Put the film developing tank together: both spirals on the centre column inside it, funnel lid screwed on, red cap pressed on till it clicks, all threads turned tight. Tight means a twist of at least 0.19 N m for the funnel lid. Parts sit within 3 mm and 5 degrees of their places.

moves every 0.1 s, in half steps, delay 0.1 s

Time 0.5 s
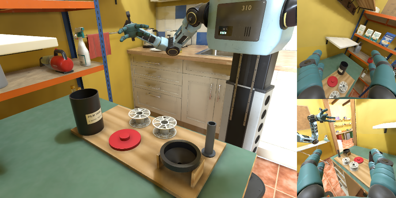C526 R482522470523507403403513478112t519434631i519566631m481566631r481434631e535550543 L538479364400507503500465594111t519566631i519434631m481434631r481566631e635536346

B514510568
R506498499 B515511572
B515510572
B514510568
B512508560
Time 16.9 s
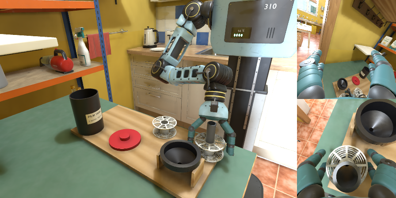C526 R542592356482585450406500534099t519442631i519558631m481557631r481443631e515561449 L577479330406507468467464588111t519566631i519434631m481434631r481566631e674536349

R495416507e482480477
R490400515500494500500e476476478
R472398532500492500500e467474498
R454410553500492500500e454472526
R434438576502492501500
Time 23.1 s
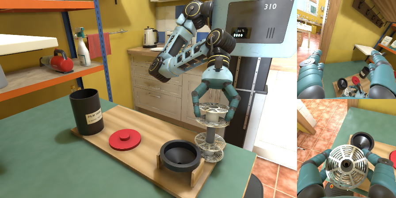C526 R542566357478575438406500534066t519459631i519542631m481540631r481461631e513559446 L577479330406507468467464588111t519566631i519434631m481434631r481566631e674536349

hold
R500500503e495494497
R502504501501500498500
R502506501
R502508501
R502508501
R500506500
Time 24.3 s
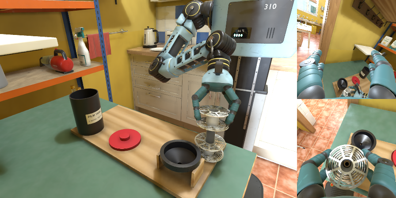C526 R542569356479579442406500534066t519459631i519542631m481540631r481461631e513558444 L577479330406507468467464588111t519566631i519434631m481434631r481566631e674536349

R498502499515500493500
hold
hold
hold
hold
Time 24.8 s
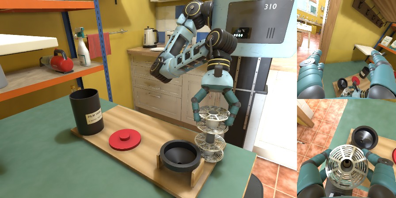C526 R542569356482584449406501534066t519459631i519542631m481540631r481461631e514558442 L577479330406507468467465588111t519566631i519434631m481434631r481566631e674536348

hold
R500522500503500500500
R500544500506500499500
R500562500
R500564503
R499556504e498506520
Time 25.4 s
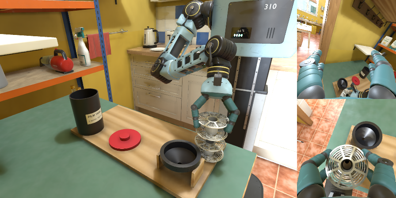C526 R542579356482585451406500534066t519459631i519542631m481540631r481461631e515559444 L577479330406507468467464588111t519566631i519434631m481434631r481566631e674536349

R499544504
R498528503
hold
hold
hold
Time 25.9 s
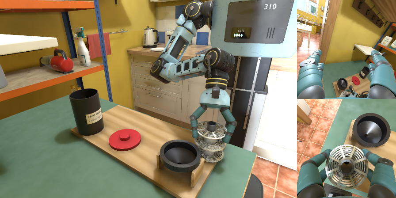C526 R541583356482585451406500534066t519459631i519542631m481540631r481461631e515560446 L577479330406507468467464588111t519566631i519434631m481434631r481566631e674536349

hold
R502498501t500503500i500496500m500497500r500502500
R502496501t500499500i500500501m500499500r500499500
Rt500498500i500502500m500502500r500498500
Rt500496500i500504500m500505500r500495500
Rt500490500i500510500m500512500r500489500
Rt500485500i500514500m500518500r500485500
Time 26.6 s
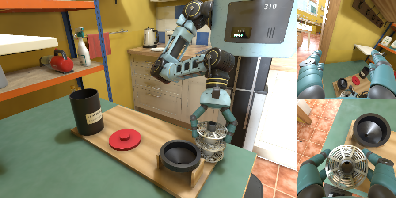C526 R542583356482585451406500534076t519454631i519546632m481545631r481456631e515560446 L577479330406507468467464588111t519566631i519434631m481434631r481566631e674536349

Rt500489500i500510500m500513500
Rt500495500m500506500
R499498504503498500500
R500492507512494497500
R499486512523490495500
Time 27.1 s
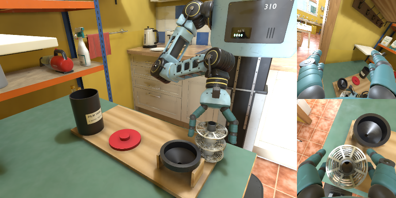C526 R542583356483586452406500533096t519444631i519556632m481556631r481444631e515560445 L577479330406507468467464588111t519566631i519434631m481434631r481566631e674536349

R500480514532486493500
R501478516537482492500
R503476517539482491500
R503476517539480491500
R502476518540482492500e494466449
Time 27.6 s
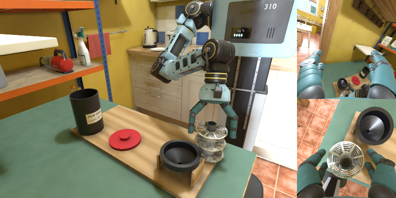C526 R542579359492596473403498522096t519444631i519556632m481556631r481444631e515556438 L577479330406507468467464588111t519566631i519434631m481434631r481566631e674536349

R503476517540482492500e487456449
R500476517540482492500e482448450
R501476516539482491500e484450454
R501480513527486493500e489462467
Re494478481
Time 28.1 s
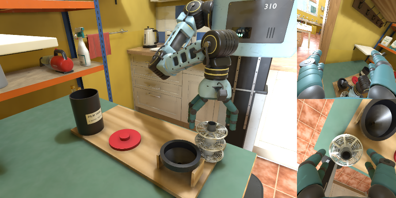C526 R543575362499600498400500510096t519444631i519556632m481556631r481444631e512548428 L577479330406507468467464588111t519566631i519434631m481434631r481566631e674536349

hold
hold
hold
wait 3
Rt500516500i500489501
Rt500533500i500481502
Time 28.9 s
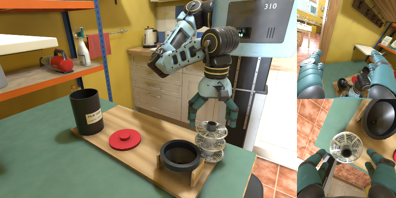C526 R543574363500600500400500508092t519446632i519554632m481556631r481444631e512547428 L577479330406507468467464588111t519566631i519434631m481434631r481566631e674536349

Rt500531500i500481502
Rt500524499i500481500
Ri500482499
Ri500482498
Ri500482497
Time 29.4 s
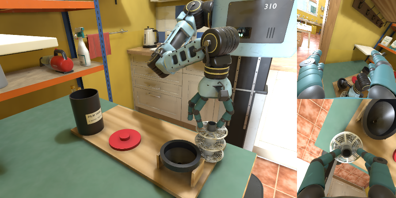C526 R543574363500600500400500508027t519481631i519524632m481556631r481444631e512547428 L577479330406507468467464588111t519566631i519434631m481434631r481566631e674536349

Ri500482496
Ri500484496
Rt499502500i500483494
Rt499505499i500483493
R500500503t499508498i500484493
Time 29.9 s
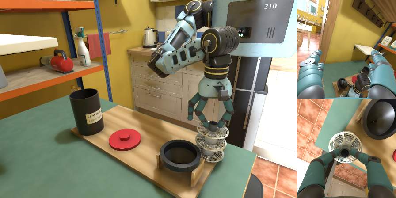C526 R543574363500600500400500508020t518478632i519514631m481556631r481444631e512547428 L577479330406507468467464588111t519566631i519434631m481434631r481566631e674536349

Rt499512497i500484493
Rt500515495i500484493
Rt501518494
hold
hold
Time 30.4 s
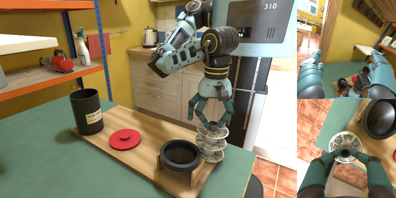C526 R543575363500600500400500508019t518481631i519516631m481556631r481444631e512547428 L577479330406507468467464588111t519566631i519434631m481434631r481566631e674536349

R500502503
hold
hold
Rt499500500
hold
hold
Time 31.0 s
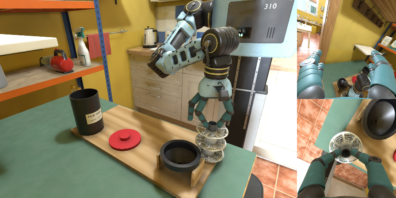C526 R543575363500600500400500508019t518478632i519513630m481556631r481444631e512547428 L577479330406507468467464588111t519566631i519434631m481434631r481566631e674536349

R497488505500496500500t501506498e488486496
R490472507500492500500t501513497e475470494
R477454515500488500500t502518495e456452500
R460444528500484500500e439438513
R437438543500482500500e421424535
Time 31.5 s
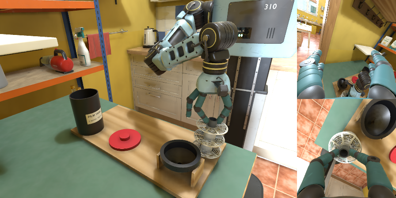C526 R539568365500600500400500502019t520479632i519514631m481556631r481444631e506541428 L577479330406507468467464588111t519566631i519434631m481434631r481566631e674536349

R418438557500480500500t499504499e410412556
R400440568501478498500t497506498e408404577
R390442574501476498500t497508497e415402594
R385444578501476498500t497513495e430408602
R385444578501476498500t499517493e446426606
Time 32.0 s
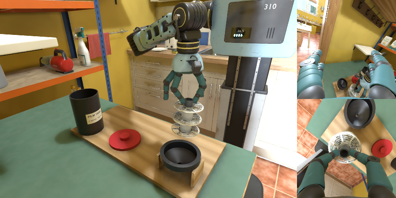C526 R519557378500600500401500486019t516478632i519513630m481556631r481444631e489523443 L577479330406507468467465588111t519566631i519434631m481434631r481566631e674536349

R384446577501476498500t501520492
R382446573503474500500
R376446566502474501500
R374446560502474501500
R370448552502474501500
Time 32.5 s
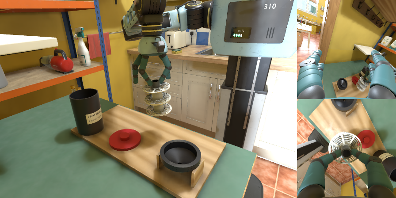C526 R497548390501600500404501471018t517483630i519517632m481556631r481444631e483514462 L577479331406507468467465588111t519566631i519434631m481434631r481566631e674536349

R367448542502474501500
R365450534502474501500
R364450528500474500500
R363452527500474500500
R364452526500474503500
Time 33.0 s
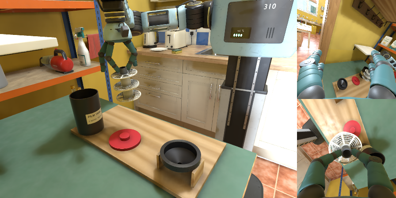C526 R470538397502600501411502454018t517483630i519518632m481556631r481444631e483510467 L577479331406507468467465588111t519566631i519434631m481434631r481566631e674536349

R367454525500476503500
R375458524500478503500
R386464522500480503500
R397474520500482503500
R412490516500482503500
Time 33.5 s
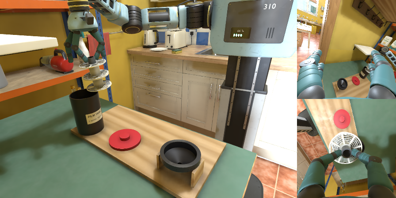C526 R444530401502600501420502441018t517483630i519518632m481556631r481444631e483506460 L577479331406507468467465588111t519566631i519434631m481434631r481566631e674536349

R429506513500484503500
R453520511
R474526506
R489522505
hold
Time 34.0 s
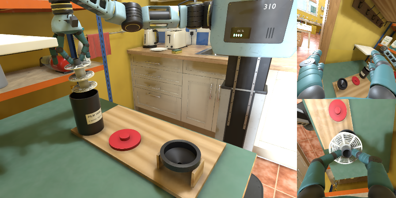C526 R435534403502600501423502436018t517483630i519518632m481556631r481444631e483504456 L577479331406507468467465588111t519566631i519434631m481434631r481566631e674536349

hold
hold
hold
hold
hold
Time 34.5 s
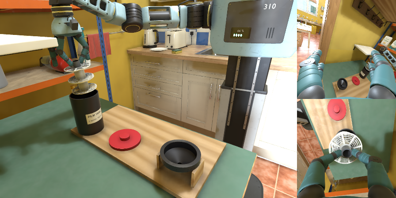C526 R435535403501600501423501436018t517483630i519518632m481556631r481444631e483505456 L577479331406507468467465588111t519566631i519434631m481434631r481566631e674536349

R506496499
R507494500
hold
hold
hold
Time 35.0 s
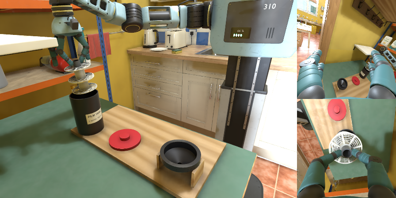C526 R436534402501600501423501436018t517483630i519518632m481556631r481444631e483505456 L577479331406507468467465588111t519566631i519434631m481434631r481566631e674536349

hold
hold
R505506503491500509500e496504534
R509514504486500517500
R509528504486500517500
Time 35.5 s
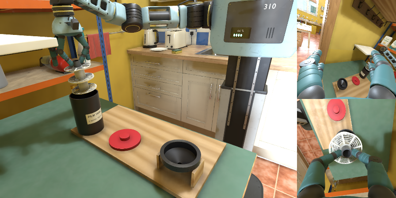C526 R436535402497600498423497436018t517483630i519518632m481556631r481444631e483505460 L577479330406507468467465588111t519566631i519434631m481434631r481566631e674536349

R509540504
R506556502
R504572501
R503588500
R503596502
